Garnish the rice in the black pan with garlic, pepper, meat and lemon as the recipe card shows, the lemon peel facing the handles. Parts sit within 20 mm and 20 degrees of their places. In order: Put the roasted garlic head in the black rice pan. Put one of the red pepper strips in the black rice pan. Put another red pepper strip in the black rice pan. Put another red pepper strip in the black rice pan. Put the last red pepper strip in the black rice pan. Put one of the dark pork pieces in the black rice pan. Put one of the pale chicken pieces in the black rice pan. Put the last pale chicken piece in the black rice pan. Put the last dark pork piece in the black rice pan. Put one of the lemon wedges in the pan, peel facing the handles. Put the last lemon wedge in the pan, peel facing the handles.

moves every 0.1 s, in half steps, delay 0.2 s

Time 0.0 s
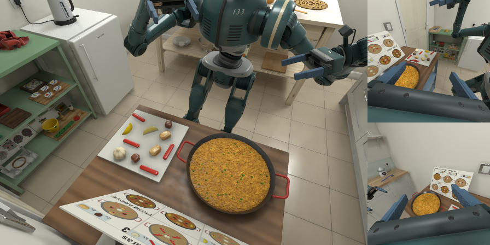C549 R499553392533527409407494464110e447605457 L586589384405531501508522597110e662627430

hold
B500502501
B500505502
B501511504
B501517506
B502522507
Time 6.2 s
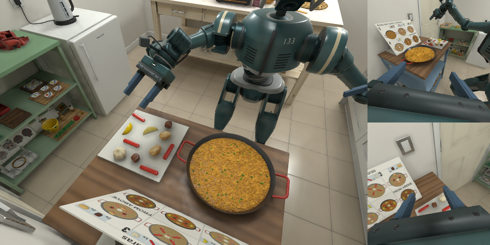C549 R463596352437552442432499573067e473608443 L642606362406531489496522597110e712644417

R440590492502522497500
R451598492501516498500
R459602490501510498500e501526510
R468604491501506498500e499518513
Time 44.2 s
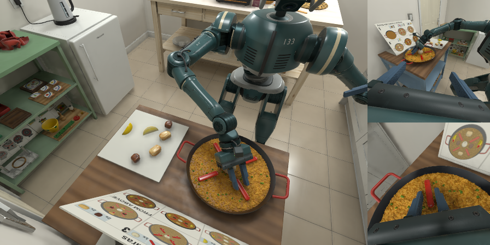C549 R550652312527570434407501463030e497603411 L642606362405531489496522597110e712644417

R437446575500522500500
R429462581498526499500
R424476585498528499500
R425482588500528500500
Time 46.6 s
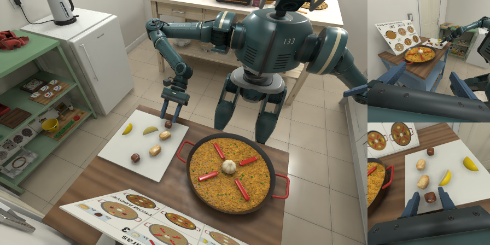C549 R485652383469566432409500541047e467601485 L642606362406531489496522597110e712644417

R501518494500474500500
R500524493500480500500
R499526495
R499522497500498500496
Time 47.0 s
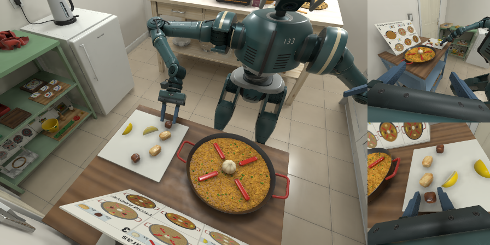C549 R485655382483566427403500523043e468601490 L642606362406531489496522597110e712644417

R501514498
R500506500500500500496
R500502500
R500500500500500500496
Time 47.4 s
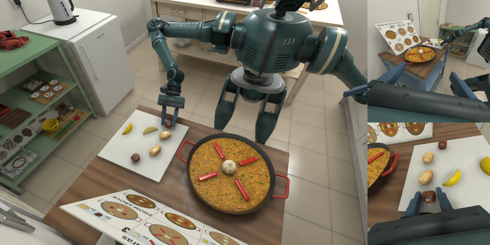C549 R485659381485566426402500520035e468602489 L642606362406531489496522597110e712644417

hold
R500500500500500500496
hold
hold
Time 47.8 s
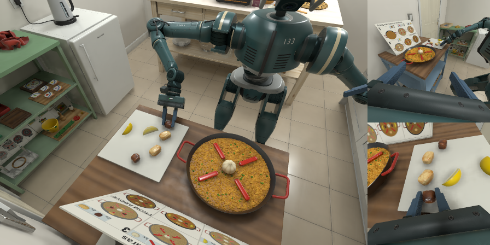C549 R485659381485566426402500520031e468602489 L642606362406531489496522597110e712644417

R500496500500500500506
R501474498
R504452498
R507442492
R509446489
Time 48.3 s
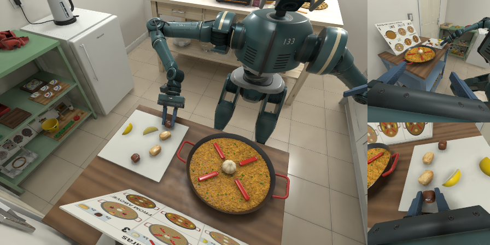C549 R485657381485566426402500520030e468602490 L642606362406531489496522597110e712644417

R508468491
hold
hold
R500500500
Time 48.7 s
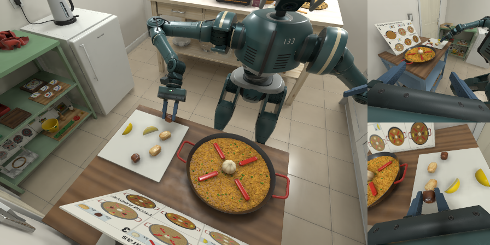C549 R486647379485566427402500520030e468600489 L642606362405531489496522597110e712644417

R501498498e499492497 Le500500500
R513490489500502500500
R529480475500504500500
R547484456500506500500
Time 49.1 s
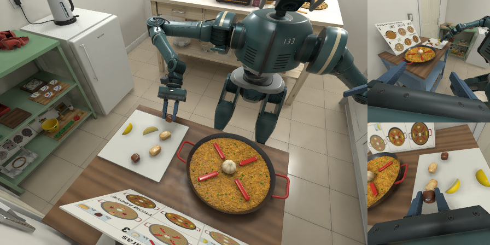C549 R487646379485566426402500520030e468600489 L642606362406531489496522597110e712644417

R561490436500508500500
R570496428500510500500e502484371
R573498427500510500500
R570500428500510500500
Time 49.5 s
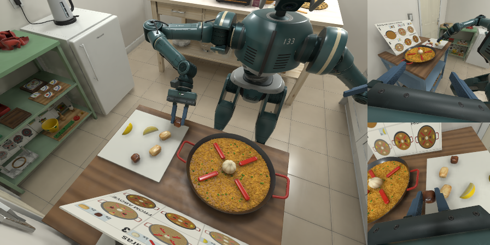C549 R498643368481566428403500525030e466598474 L642606362406531489496522597110e712644417

R569504427500510500500
R569510427500510500500
R570512425500508500500e554502388
R569520427498508499500e561510397
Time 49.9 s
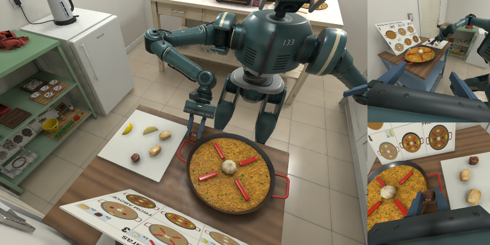C549 R513644353475566429406500533030e471596446 L642606362406531489496522597110e712644416

R562526430497508501500e563518409
R546536446500506500500e550522434
R526538464e534522462
R511532481e518516481
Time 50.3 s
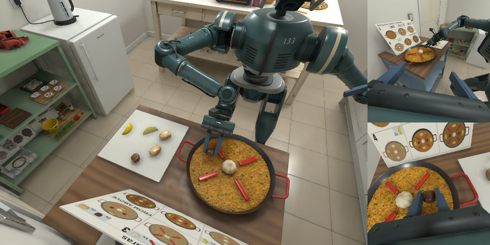C549 R527648337471566431408500539030e484598424 L642606362406531489496522597110e712644417

R502524492498500499500
R499514497
R498508499500500500512
hold
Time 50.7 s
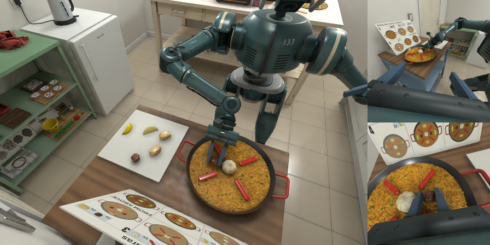C549 R529655333470566431408500540030e489602418 L642606362406531489496522597110e712644417

hold
hold
hold
hold
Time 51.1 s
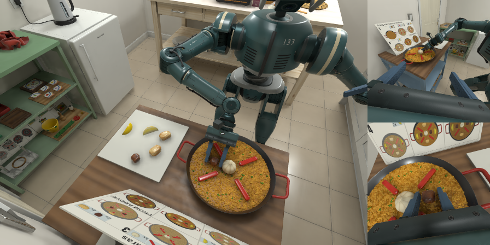C549 R529655333470566431408500539042e489602418 L642606362406531489496522597110e712644417

R501476503
R493454508500502500500
R468446516497508501500
R438456526497514501510
R414468531497518501500
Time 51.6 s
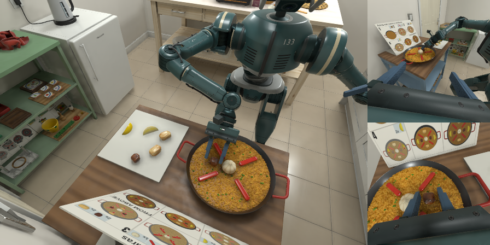C549 R528649334470566431409500541042e488600419 L642606362405531489496522597110e712644417

R402480533496522502500e463484550
R396490531496522502500
R396496531496522502500
R396502531498522503500
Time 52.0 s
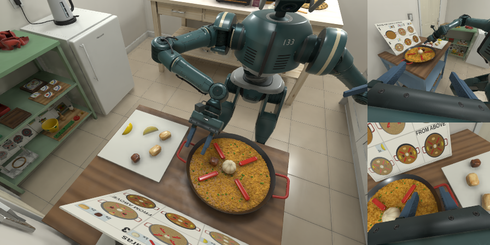C549 R509643341459563434415500553052e480596429 L642607362405531489496522597110e712645417

R394508530497524505500e474506548
R398516528497522505500e480508542
R404526525496520502500e484512535
R428538516499514502500e490518522
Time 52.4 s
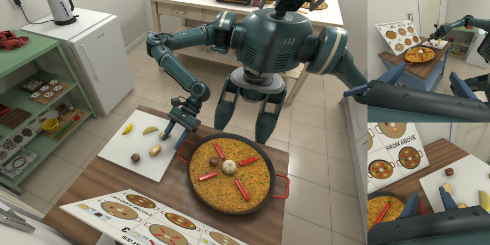C549 R486644347447561441425500566052e474597440 L642606362405531489496522597110e712644417

R460540504499508502500e497512505
R486528501e502508497
Re500502500
R500500500
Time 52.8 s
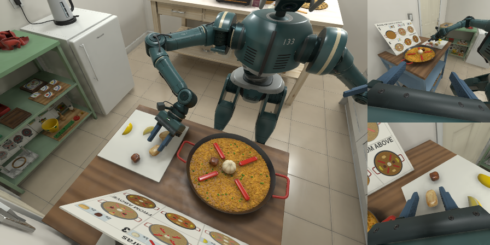C549 R473651350441559445431500573052e471600445 L642607362406531489496522597110e712644417

hold
R498502499500500500496
R496516495500498500500
R491532492500494500496
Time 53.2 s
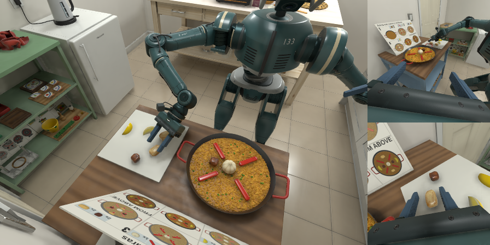C549 R473652350441559445431500573052e471600445 L642606362406531489496522597110e712644417

R492536493
R495526497500498500496
R501514498
R500506500500500500496
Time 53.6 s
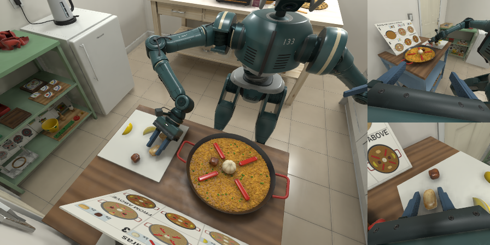C549 R472658348443559443430500571040e472603445 L642606362406531489496522597110e712644417

hold
R500500500500500500496
hold
R500500500500500500496
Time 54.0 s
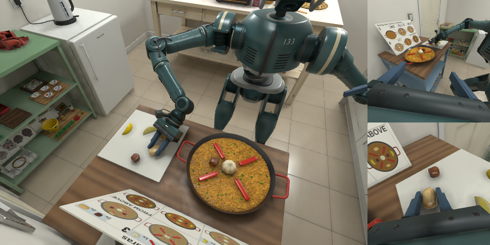C549 R472659348443559443429500571033e472604444 L642606362406531489496522597110e712644417

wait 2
R500494500500500500496
R502474501
R503452499
R510442499
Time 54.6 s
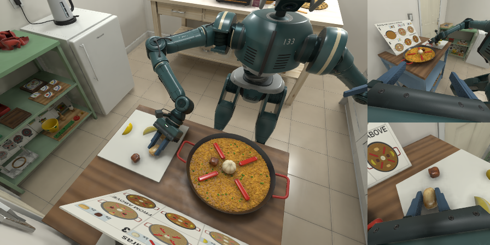C549 R472658349443559443429500571031e472604444 L642606362406531489496522597110e712644417

R516446500
R512466500
hold
hold
